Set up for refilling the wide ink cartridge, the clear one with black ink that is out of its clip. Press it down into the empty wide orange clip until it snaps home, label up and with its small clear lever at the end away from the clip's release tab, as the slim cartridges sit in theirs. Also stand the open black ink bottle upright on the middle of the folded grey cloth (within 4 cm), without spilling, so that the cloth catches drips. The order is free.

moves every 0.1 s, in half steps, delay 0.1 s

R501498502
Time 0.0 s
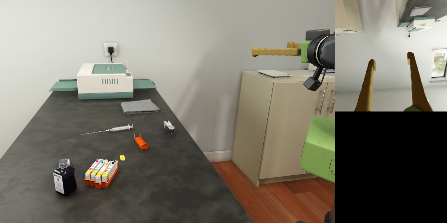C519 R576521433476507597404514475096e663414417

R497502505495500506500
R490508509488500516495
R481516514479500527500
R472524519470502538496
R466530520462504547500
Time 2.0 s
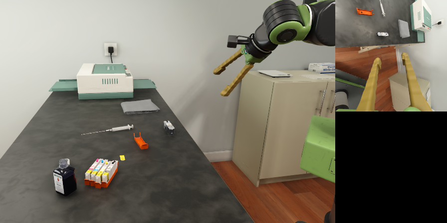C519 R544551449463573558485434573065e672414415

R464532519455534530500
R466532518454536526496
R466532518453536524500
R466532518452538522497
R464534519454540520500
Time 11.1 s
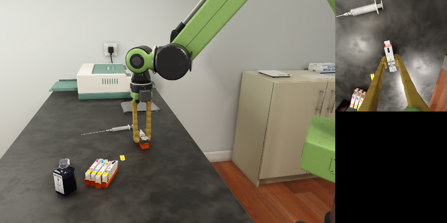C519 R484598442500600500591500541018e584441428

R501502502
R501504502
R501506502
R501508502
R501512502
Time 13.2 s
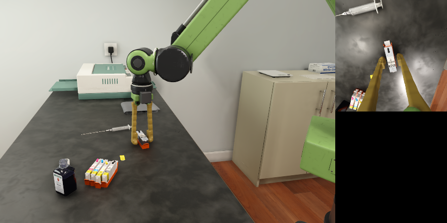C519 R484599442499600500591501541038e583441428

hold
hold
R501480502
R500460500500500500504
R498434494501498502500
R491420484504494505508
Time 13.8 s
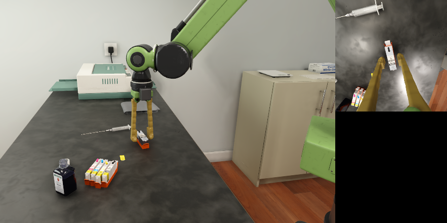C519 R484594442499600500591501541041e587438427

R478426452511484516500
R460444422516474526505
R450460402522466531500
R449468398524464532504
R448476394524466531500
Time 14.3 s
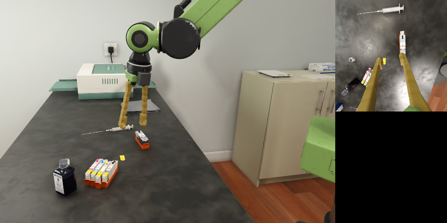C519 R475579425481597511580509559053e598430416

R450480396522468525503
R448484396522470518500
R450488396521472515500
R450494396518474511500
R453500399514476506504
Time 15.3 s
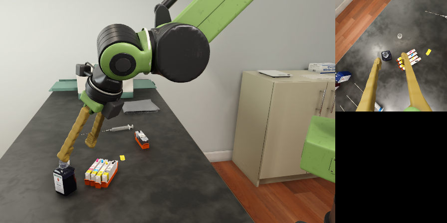C519 R452576376456586524547500588062e589438394

R499498496500498500500
hold
hold
hold
R493512504
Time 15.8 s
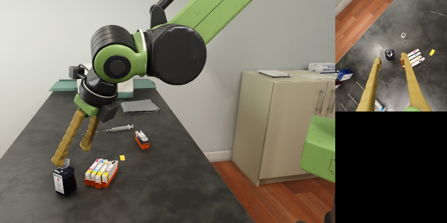C519 R451576375455586524546500589062e589438394

R483528505498500501497
R473544508
R472550510500502500493
R472548512
R476542511500500500495
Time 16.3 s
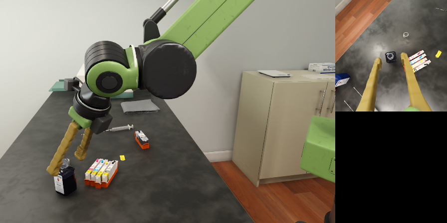C519 R446586376455586524547500588055e580445393

R483532511
R488526508
R493514506
hold
hold
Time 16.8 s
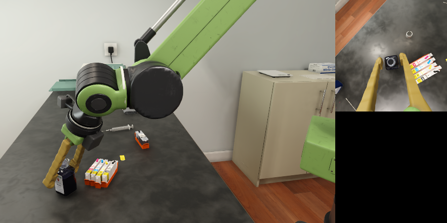C519 R442593378455586524547500589052e576449393

R501496502500500500481
hold
hold
hold
hold
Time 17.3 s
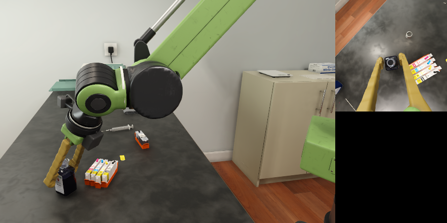C519 R442593378455586524547500588039e576449393

hold
hold
hold
R500482500
R501462502
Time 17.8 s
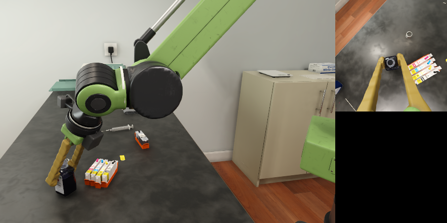C519 R442592378455586524547500588036e576449393

R503438503
R503426512
R508432541498502501500
R514448575498506501500
R518472603501506502500
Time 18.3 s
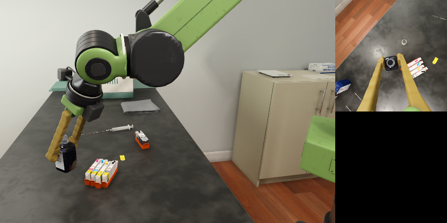C519 R444576386456587523548501588036e585440398

R519488613500508500500
R521498619500508500500
R521500621502508499500
R523500620502508499500
R521500621501508498500
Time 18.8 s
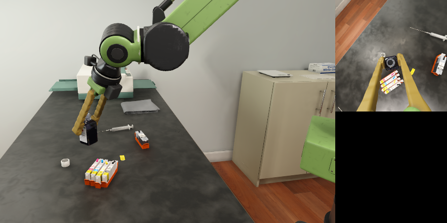C519 R449575416457586526554501584036e589436410

R521498621500508500500
R521498621500508500500
R521498619502508499500
R521500619502508499500
R523500618502508499500
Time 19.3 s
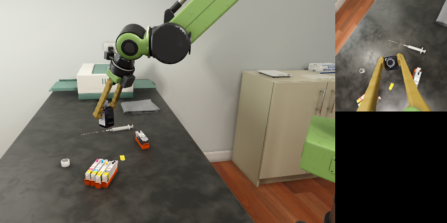C519 R454576447459587529559501581036e591435421

R523500618500508500500
R521498619500508500500
R521498621500508500500
R521498621502508499500
R521500619502508499500
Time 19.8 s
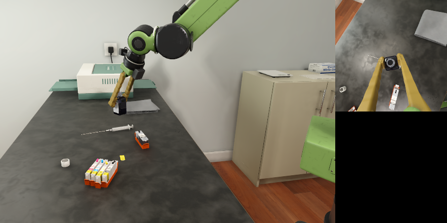C519 R460576478461587531564501577036e592436433

R521500619502508499500
R523500618502510499500
R523500618500510500500
R521500619500508500500
R521498621502508499500
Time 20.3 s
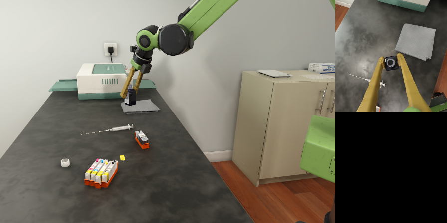C519 R465576508464587534570501572036e592438445

R521500619502508501500
R522502617502508501500
R520508611502506501500
R515526585500506500500
R511544557
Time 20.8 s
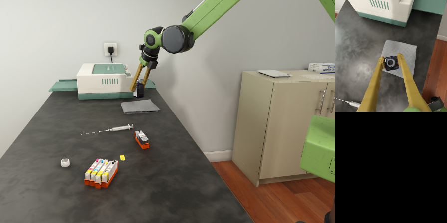C519 R470578536466586537574501567036e591444457

R506544527502502499500
R503532512
R501516502
hold
hold
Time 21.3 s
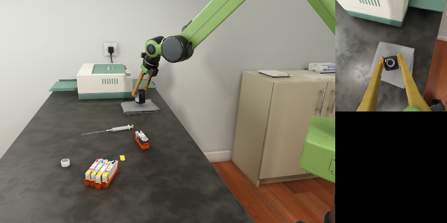C519 R471586540466586538574500567036e587448460

hold
R502502501
R502504501
R501506502
R500508500
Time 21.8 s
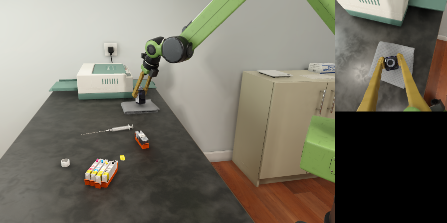C519 R471586540466586538574500567036e587448460

R500508500
R501508502
R501508502
R501498502
hold
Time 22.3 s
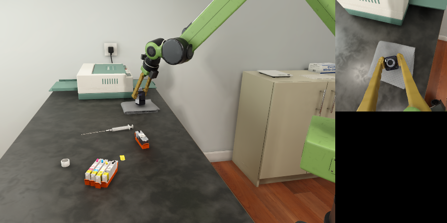C519 R471587539466586538574500567036e587449461

hold
hold
hold
hold
R501500502500500500522
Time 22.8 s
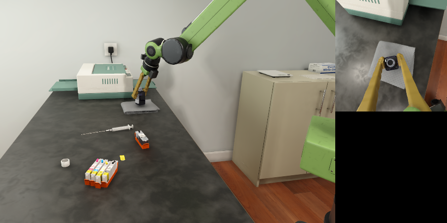C519 R470587539466586538574500567036e587449461

hold
hold
hold
hold
hold
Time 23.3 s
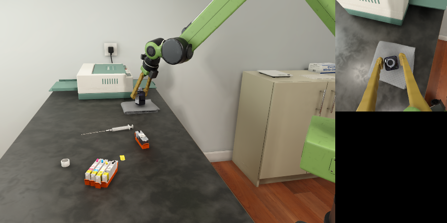C519 R470587539466586538574500567058e587449461

hold
hold
R504494499
R510480493
R518458484500500500503
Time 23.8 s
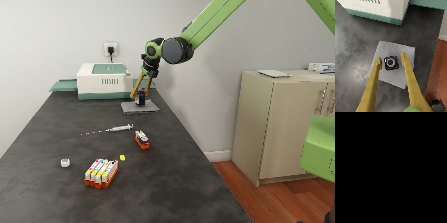C519 R471586539466586538574500567058e588447460

R526436476
R532422468498500501505
R534418467
R533426469
R525444478
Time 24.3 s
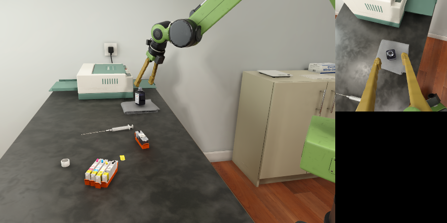C519 R478567531466587537574501567063e601435451

R514464485
R505482494
R502494499
hold
hold
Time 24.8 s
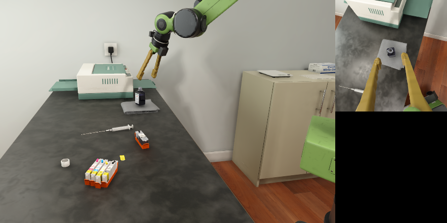C519 R480562529466586537574501567063e604432448

hold
hold
hold
hold
hold
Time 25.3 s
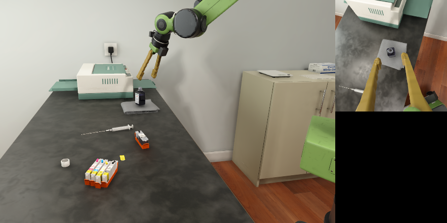C519 R480563529466586537574501567063e604432448

hold
hold
hold
hold
hold
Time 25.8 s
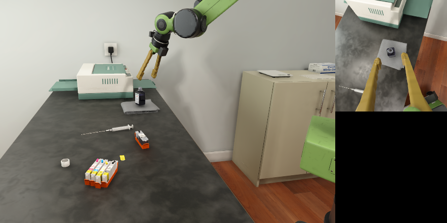C519 R480563529466586537574501567063e604432448

done
